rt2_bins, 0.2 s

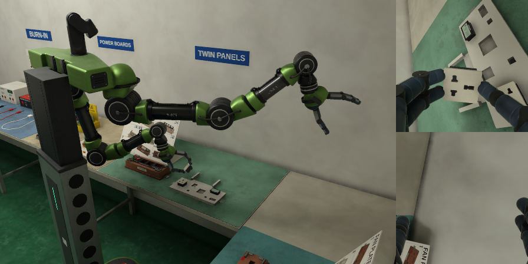R 597 -841 1367, 52 -63 -58, 37 -45 81, 126, tips 0 -75 146, 12 73 146, -12 74 147. L 435 -154 947, 54 -57 -63, -65 19 -73, 39, tips 0 28 145, 12 -28 147, -12 -28 147. Base. Camera -551 -1365 1831, 61 68 -41, 74 -67 -2

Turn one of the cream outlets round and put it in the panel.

0 128 128 128 128 128 128 0 128 128 128 128 128 128 128 128 128 125 152 128 162 100 97 206 128 128 128 128 128 128 128 128 128 128 128 128
